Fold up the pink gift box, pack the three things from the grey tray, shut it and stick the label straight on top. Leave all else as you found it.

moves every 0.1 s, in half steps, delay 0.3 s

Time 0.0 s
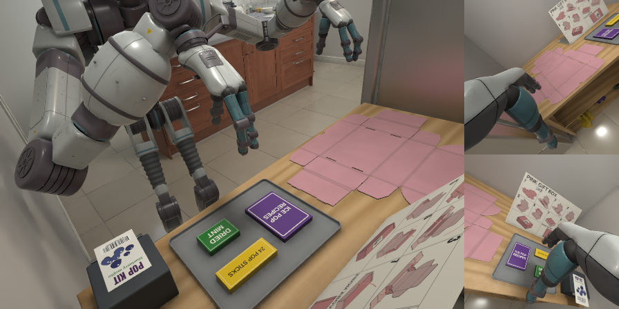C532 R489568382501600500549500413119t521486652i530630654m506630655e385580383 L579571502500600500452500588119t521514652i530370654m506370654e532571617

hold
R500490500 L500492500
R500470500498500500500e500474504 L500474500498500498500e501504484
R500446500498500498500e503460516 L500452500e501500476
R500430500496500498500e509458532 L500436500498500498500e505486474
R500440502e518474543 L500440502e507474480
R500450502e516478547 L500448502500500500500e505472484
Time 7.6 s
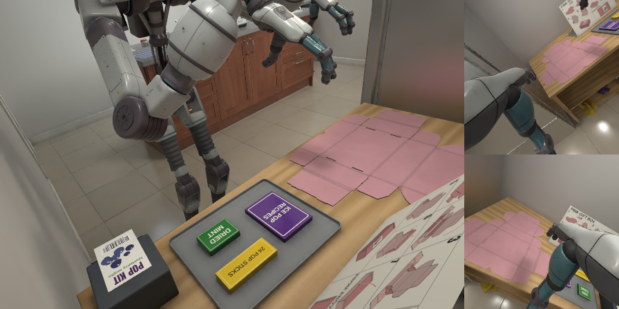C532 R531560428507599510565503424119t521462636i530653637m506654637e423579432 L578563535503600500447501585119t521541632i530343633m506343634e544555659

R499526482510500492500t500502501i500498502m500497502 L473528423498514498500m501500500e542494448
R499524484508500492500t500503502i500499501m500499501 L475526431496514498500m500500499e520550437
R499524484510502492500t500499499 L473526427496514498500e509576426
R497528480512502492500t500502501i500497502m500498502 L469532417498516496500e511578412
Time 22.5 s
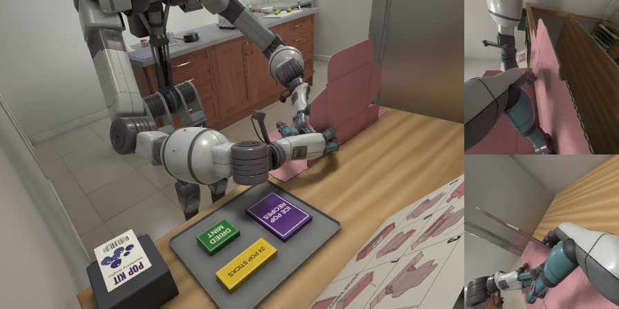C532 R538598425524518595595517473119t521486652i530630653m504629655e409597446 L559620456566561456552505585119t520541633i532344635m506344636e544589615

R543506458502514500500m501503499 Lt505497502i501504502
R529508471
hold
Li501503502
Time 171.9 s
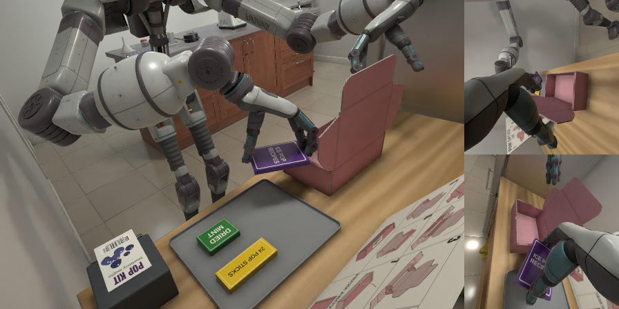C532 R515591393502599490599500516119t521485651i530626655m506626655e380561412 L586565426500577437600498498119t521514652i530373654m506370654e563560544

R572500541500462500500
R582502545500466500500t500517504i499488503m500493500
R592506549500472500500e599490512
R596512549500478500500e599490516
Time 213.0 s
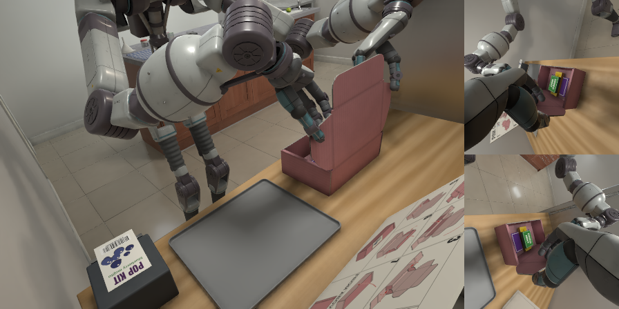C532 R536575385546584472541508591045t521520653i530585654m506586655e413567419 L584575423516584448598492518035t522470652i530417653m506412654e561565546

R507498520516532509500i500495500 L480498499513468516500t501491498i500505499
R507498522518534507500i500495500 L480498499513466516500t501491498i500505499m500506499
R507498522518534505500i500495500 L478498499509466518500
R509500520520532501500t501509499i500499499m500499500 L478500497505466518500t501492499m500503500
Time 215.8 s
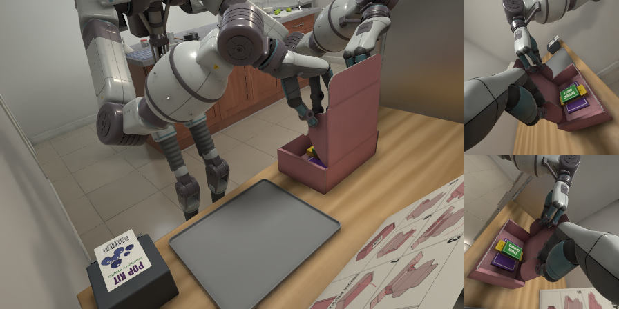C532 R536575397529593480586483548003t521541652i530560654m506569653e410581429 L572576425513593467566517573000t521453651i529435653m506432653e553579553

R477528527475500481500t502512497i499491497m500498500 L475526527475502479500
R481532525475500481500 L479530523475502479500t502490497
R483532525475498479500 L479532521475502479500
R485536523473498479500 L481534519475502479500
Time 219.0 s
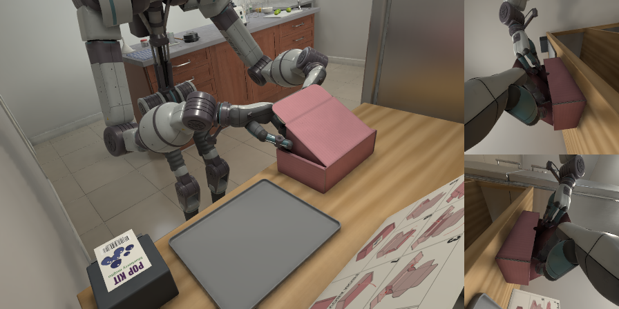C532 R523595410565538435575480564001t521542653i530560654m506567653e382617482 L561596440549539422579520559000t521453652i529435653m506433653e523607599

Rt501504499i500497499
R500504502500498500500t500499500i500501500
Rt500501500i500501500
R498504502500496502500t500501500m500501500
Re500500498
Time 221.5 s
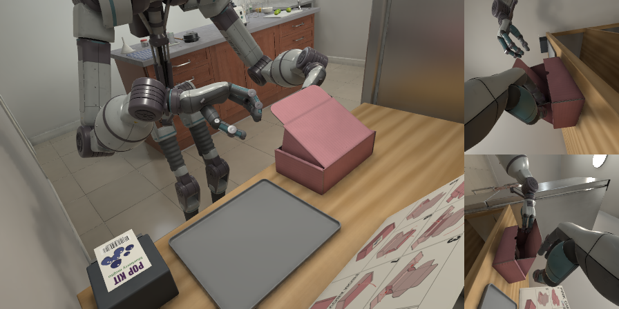C532 R497578410571558461569453555042t521525653i530587655m506588654e363610469 L561596440549539422579519558000t521453652i530435653m506432654e523607599

R506450492538494503500t500494500i500505500m500505500 Lt503491497i500507497m500503499
R506452494540496503500t500498500i500502500m500502500 Lt503492498i499505498m500502499
R514458499540496503500t500495500i500505500m500505500
R526462505538494503500t500498500i500502500m500502500e547488472 Lt503491497i499506498m500503499
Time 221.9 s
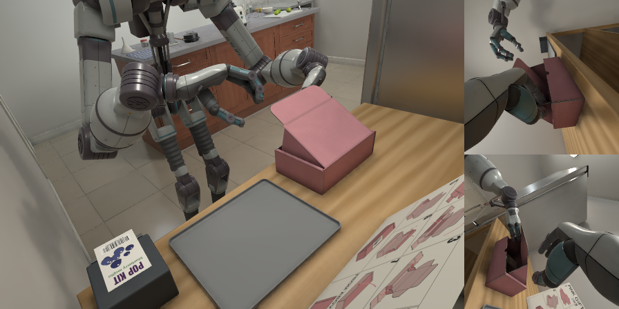C532 R498569409571567478568442544050t521521653i530591655m506592655e368608462 L561596440549539422579519558000t521453652i530436654m506432654e523607599

R540468513538494503500t500495500i500505500m500505500e557492480 Lt503489496i500507497
R551472518538496503500t500498500i500502500m500502500 Li500508497m500504498
R557478522538496503500t500495500i499505500m500505500 Lt502493498i500505498m500502499
R557478524538496503500t501497500i499502500m500502500 Lt503492498i500506498
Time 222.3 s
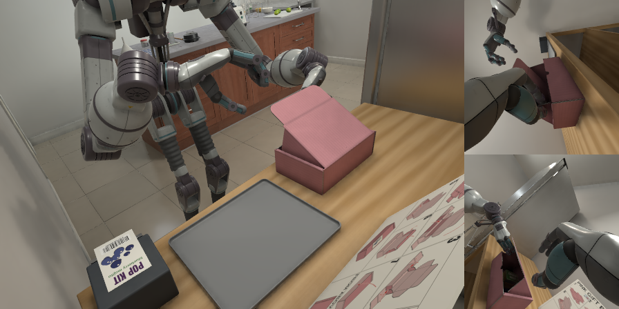C532 R502561411570571500568433529058t521517653i530595655m506596655e375605455 L561596440549539422579519558000t521453652i529435654m506432654e523607599

R557478524540496503500t501494500i500505500m500505500 Lt503490497m500503499
R559480524538494503500t500497500i500502500m500502500 Lt503488496i499507497
R569492520536496503500t500495500i500505500m500505500
R579504515534496503500t500497500i500503500m500502500 Lt503490497
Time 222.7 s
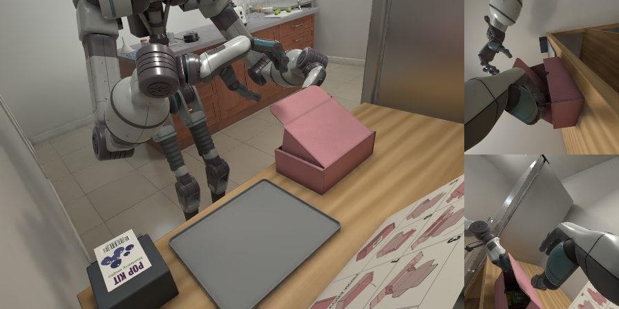C532 R513556416568570522569429512067t521513653i530599655m506600655e387604452 L561596440549539422579519558000t521454652i530436654m505432654e523607599

R586516511532496501500t500495500i500506500m500505500e575500517 Lt503492498i500505498
R588520509528498501500t500497500i500503500m500503500e560494506 Lt503491498i500507498
R584528511526498501500t500494500i500505500m500506500e528486487 Lt503489497m501504499
R570532511522500501500t500492500i500507500m500508500e513488485 Lt504487496i500508497m501504498
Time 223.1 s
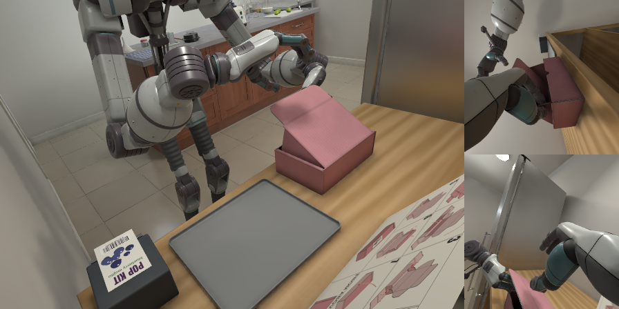C532 R527554421565563542571429496076t521508653i530604655m505604655e400603452 L561596440549539422579519558000t521453652i529436654m505432654e523607599

R541538515514500501500t500490500i500510500m500510500
R513538518t500489500i500511500m500511500
R497522514t500491500i500509500m500509500
R496508506t500496500
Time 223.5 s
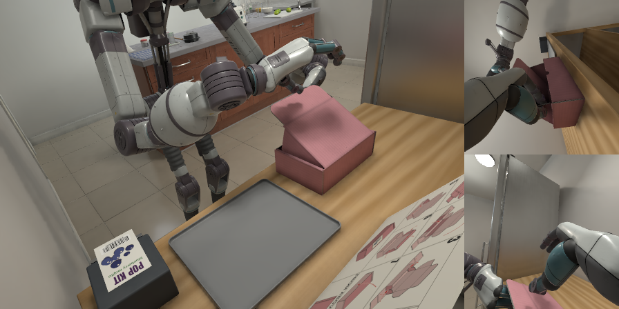C532 R543559424564555554572432486091t521501653i530611655m505612655e408600451 L561596440549539422579519558000t521453653i529436654m506432655e523607599

Lt503492498i500505498m500503499
Rt500502500
Rt500503500
Lt503490497i499506498
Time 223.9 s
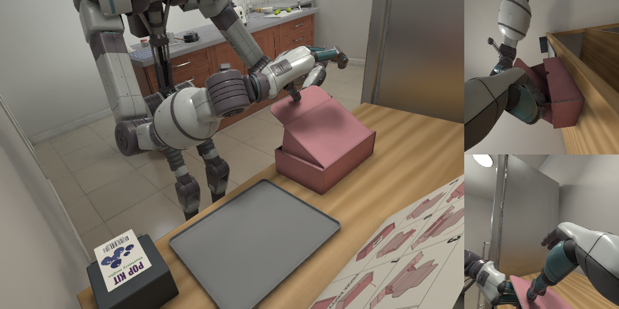C532 R543563426564555554571432485111t521491653i530622655m505622655e408602454 L561596440549539422579519558000t521453652i530436654m506432654e523607599

Lt503489496i499507497m500504498e484510491
L500500498t504487496i499508497e461522477
Lm500505498e445530466
Le441532460
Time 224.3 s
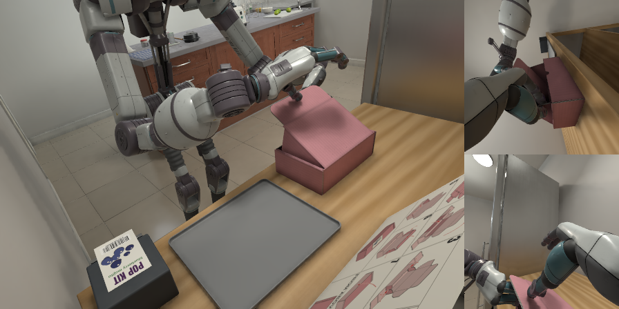C532 R543563426564555554572432485108t521494653i530622655m505622655e408602454 L561596440548539422579519558000t521453653i529436654m506432655e522607598

Le438530458
Le438528456
Le440524454
L502500498e444520456
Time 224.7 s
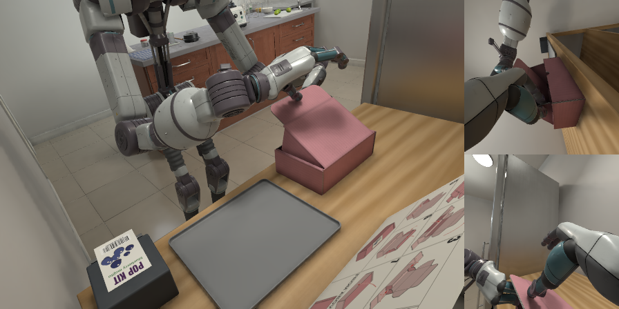C532 R543564426564555554572432485108t521494653i530622655m505622655e408602454 L561596440548539421579520558000t521453652i529436654m506432655e514612593

Le465510471
R500500500
Lt503490497i500507497m500503499
L500502500500500500500t503491498
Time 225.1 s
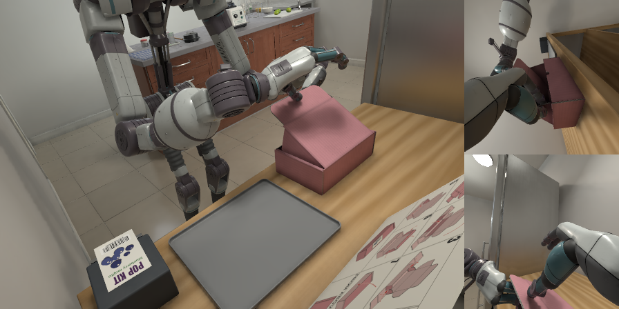C532 R543563426564555554572432485108t521494653i530622655m505622655e408603454 L561596440548539421579520558000t521453653i529436654m506432655e503617584

Lt503490497
Lt504488496i500508497m501504498
Lt503491497i500506497m500503498
L498502500t501498499i500502499m500501499
L496502500t500501500i500499500m500499500
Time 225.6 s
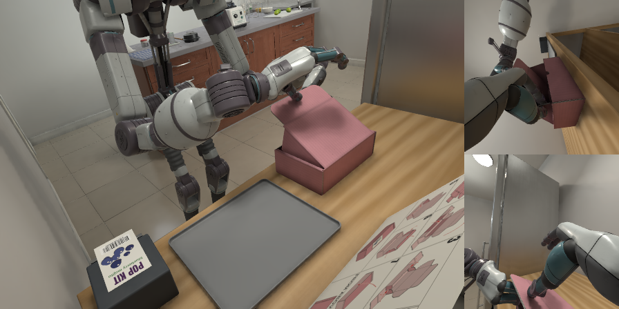C532 R543564426564555554572432485108t521494653i530622655m505622655e408602454 L561596440548539421579519558000t521454653i529436654m505432655e501617583

L494502500t500501500
L494502500m500499500
L494502502t501500500i500499500m500499500
L496502502t501501500i500498500m500498500
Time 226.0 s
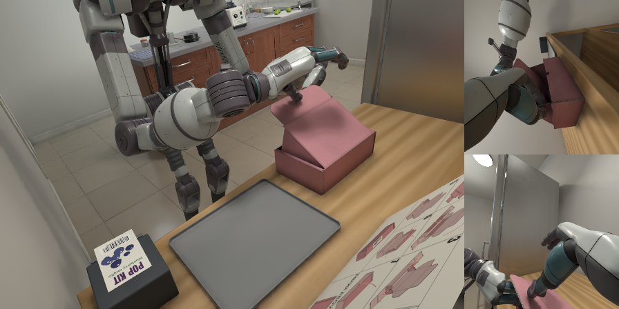C532 R543564426564555554572432485108t521494653i530622655m505622655e408602454 L560596440548539421579519558001t521455653i529435654m505431655e501617583

L496504500t501505500i500493500m500493500
L488504508498498498500t501502500i500495500m500497500
L465502539492498494500t501506500i500493501m500495500e456512544
L451500570488500490500t501502500m500498500e439514578
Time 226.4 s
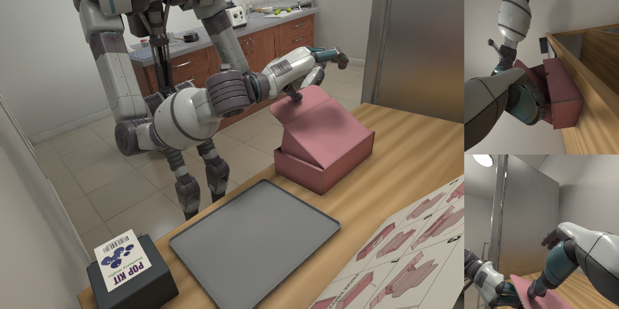C532 R543564426564555554572432485108t521494653i530622655m505622655e408602454 L559597440548539421579519558004t520456653i529434654m506430655e500617584

Rt500499500 L463496587490502492500t500505500i500493501m500495500e455504590
L499490586498502498500t500503500i500494500m500496500e491492580
L547486576506502504500t500502500e536482557
L578486557512504510500e573478531
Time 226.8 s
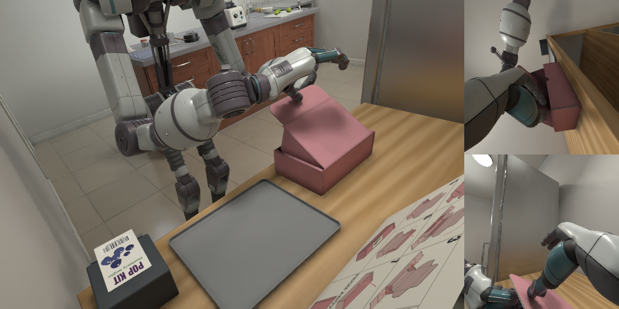C532 R543564426564555554572432485108t521494653i530622655m505622655e408603454 L554597447550534420579519558016t521462653i529427654m506425655e493619592

L585482521519506517500e604472492
L576476485525508521500e619466458
L563472460529508523500e622460434
L552476448531506523500e615454422
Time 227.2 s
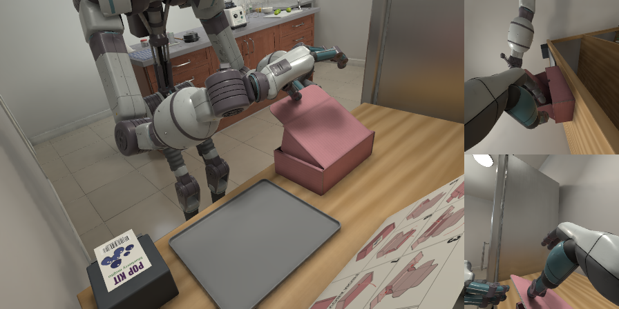C532 R543563426564555554572432485108t522494654i530622655m505622655e408602454 L559595462548536420580519557023t521464653i529421654m506421655e497616604

L548478444533506525500e609450416
L550476444531506525500e603444410
L552478444531508525500e595438406
L552480440531508525500
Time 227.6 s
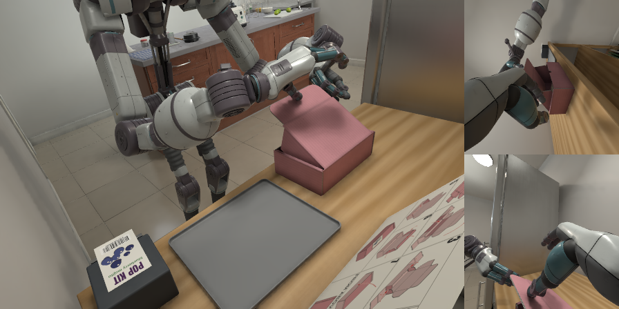C532 R543564426564555554572432485108t522494654i530622655m505622655e408602454 L572591457537557426580521556023t521464653i529421654m506421655e520609593

L551486428531506523500
L551498414529506523500
L551506404529506523500
L550506400529506523500
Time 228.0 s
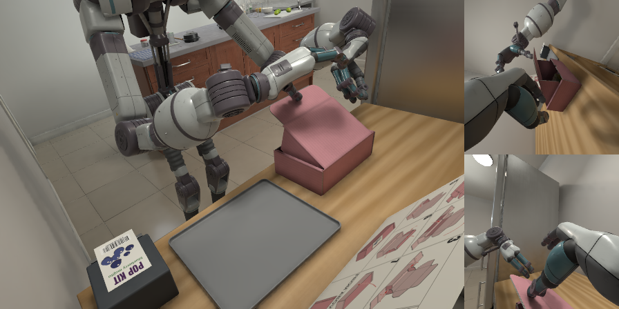C532 R543563426564555554572432485108t522494654i530622655m505622655e408602453 L581588445521576439580523556023t521464653i529421654m506421655e540597574

L543510404527506521500
L531512411525506519500
L497520420518504513500
L455526424510502506500
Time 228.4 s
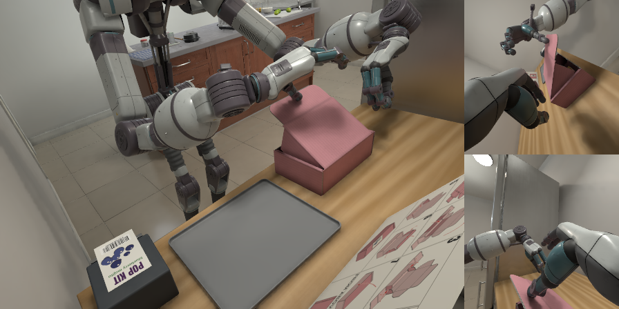C532 R543564426564555554572432485108t522494654i530622655m505622655e408602454 L590589427504589455579525556023t521464653i529421654m506421655e552579549

L425540429
L417538431502500500500
L419538431502500502500
L421536431502500502500
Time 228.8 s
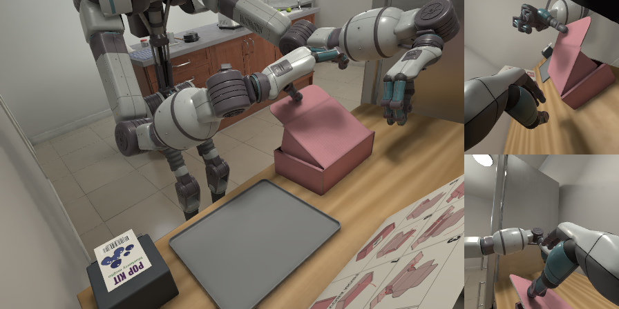C532 R543564426564555554572432485108t522494654i530622655m505622655e408602454 L589593411492594468578526556023t521464653i529421654m506421655e553563527

L442528450502500502500
L471514477
hold
hold
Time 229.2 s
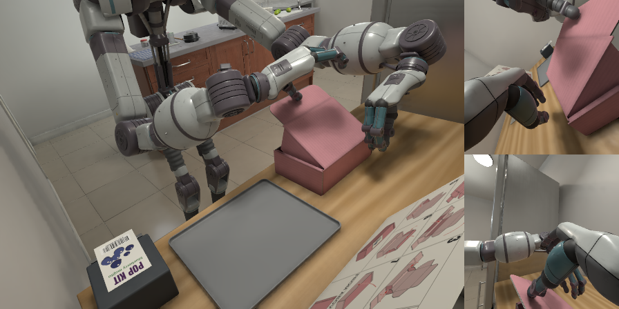C532 R543563426564555554572432485108t521494654i530622655m505622655e408602454 L573600397490595470578526557023t521464653i529421654m506421655e545565518

hold
hold
R490516506 L494504500
R480532513 L488510502
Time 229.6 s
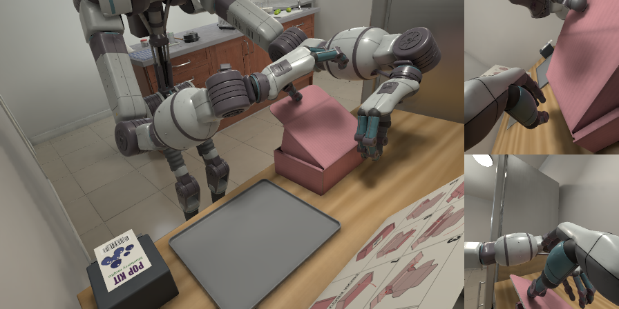C532 R543563426564555554572432485108t521494654i530622655m505622655e408602454 L569602394490595471578526557023t521464653i529421654m506421655e543565517

R473542517 L484514505
R473540517t500498499 L484512505
R475538517 L486510505
R477542515 L486512505500498500500
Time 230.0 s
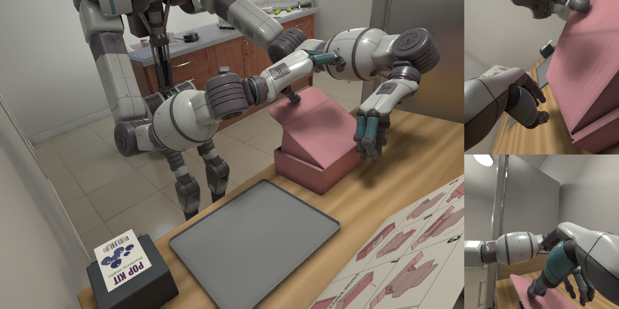C532 R542567427564555554572432485107t521495654i530622655m505622655e406604455 L568603394490595471578526557023t521464653i529421654m506421655e542567517

R482544511t500497499 L486514505
R490548508 L484512505
R494550506t500496500 L484512505
R496552506500500500500t500496500 L486512503
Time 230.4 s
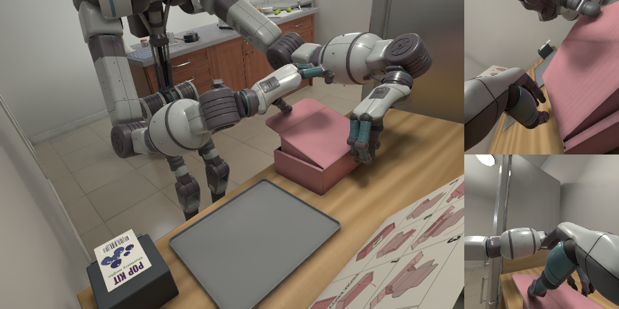C532 R536576431564555554571432485107t521495653i530622655m505622655e398609462 L565606395491595470578526558023t521464653i529421654m506421655e540571520

R496548504 L492510502
R496548504t499498499 Li501500500
R498546504
R498548504
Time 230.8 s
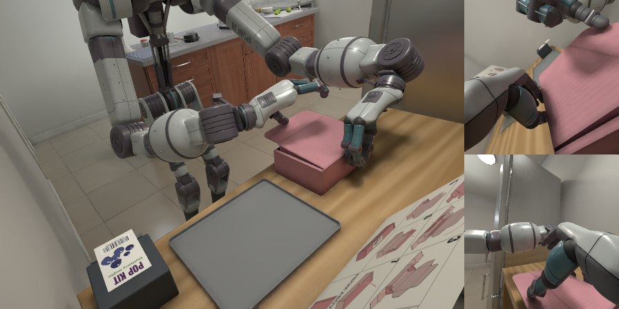C532 R535584432564555554571432485109t522493653i530622655m505622655e397610465 L562607396491595470578526558023t521464653i529421654m506421655e539573521

R500550504e484504507
R500550502e476500493
R500548500t496495499e480500495
R500544498t496499500m500499500e494502504
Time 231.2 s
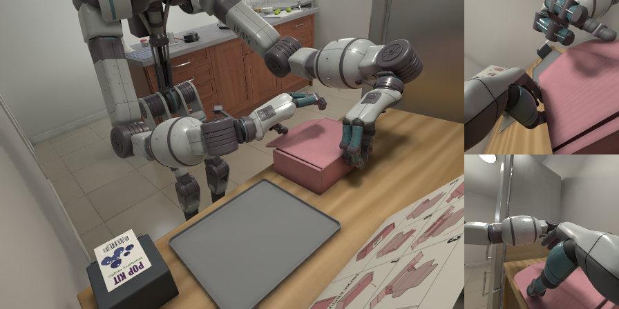C532 R534594433564555554572432485106t524496654i530622655m505622655e395612468 L562608396490595470577526558023t521464653i530421654m506421655e539574521

R508526490498498498500t497502500e510498500
R517498481496496496500t497509501i500497500m500498500
R519478475496496496500t497518502i500492501m501496500
R517466477496496498500t497520502i500491501m501495500
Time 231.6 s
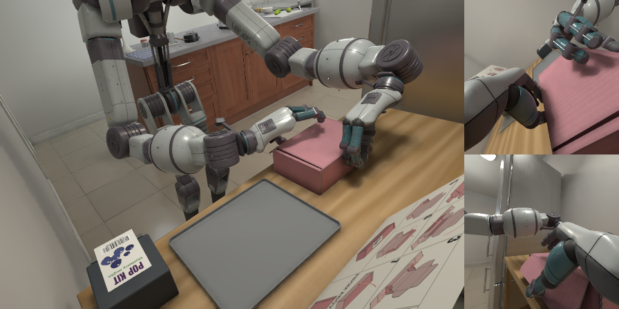C532 R534602433564555554572432484110t525492653i530622655m505622655e392612468 L562608396490595470577526558023t521464653i530421654m506421655e539574521

R515462479496496500500t497524502i500489502m500494500
R515458481496498504500t497515501i500494501m500497500
R515458483500500508500t497509500i500496500m500496500
R515458483502502512500t497503499 Li501500501
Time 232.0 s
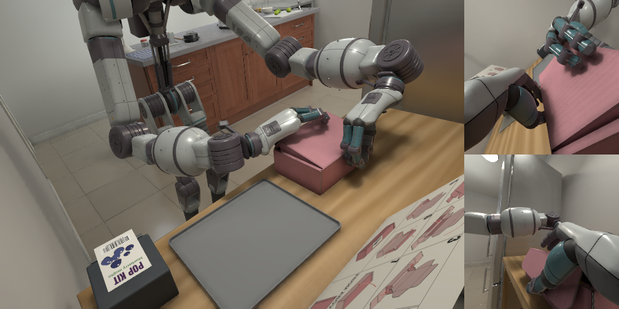C532 R537600430563555555571431487095t525502654i530615656m506619655e396610464 L562608396490595470577526558023t521464653i530421654m506421655e539574521

R515466483502502512500t498508499i499494500m500496500
R515472481500502512500t498511499i499493500m500497500
R515484481498500510500
R515490481498498508500i499492499m500495499
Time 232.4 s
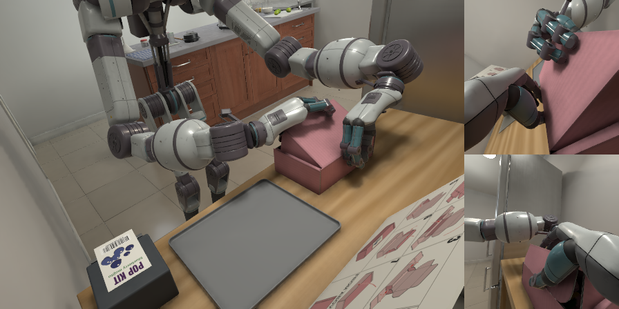C532 R539593427560558555575435487081t524511655i530611656m506614655e398606458 L562608396490595470577526558023t521464653i530421655m506421655e539574521

R510498488498498506500t498505499i499494499m500496500 Li500501499
Rt498502499i499496499
Ri500497499m500497500
Rt497501499m500497500
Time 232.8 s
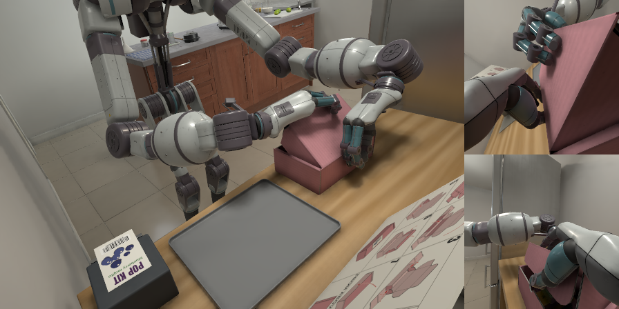C532 R542589424557561555578439487074t524515655i530608656m506610654e401603452 L562608396490595470577526558023t521464653i530420655m506421655e539574521

Rt497501499
R502500498500500502500t497500499i500499500
R502502500500500506500t497496500i500501500m500502500
R502502502498500510500t497495500
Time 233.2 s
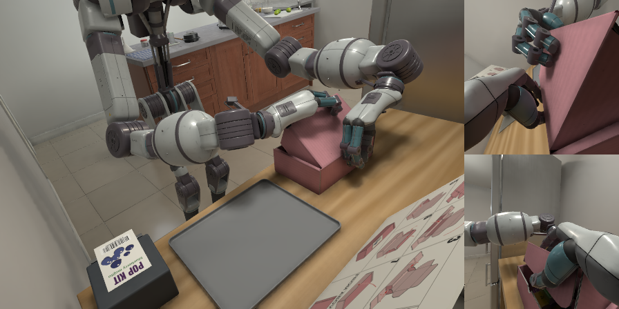C532 R542589423556562555579440487070t524515654i530605655m506606654e401602451 L562608396490595470577526558023t521464653i530421655m506421655e539574521

R500504504498502512500t497494500i500502500m500503500
R502504504498500512500t497497500i500499500m500499500
R500504502496496510500
R502502500496492510500t498501500i500499500m499500500
